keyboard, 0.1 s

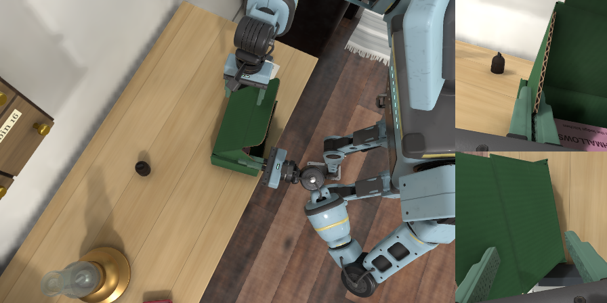R 45 831 410, -6 98 -20, -96 0 27, 76. L 47 985 276, -96 6 29, 29 0 96, 3. Base. Camera 1104, 0 96 29, 100 0 0

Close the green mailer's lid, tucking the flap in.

R> d7 f11 s2 L> x3
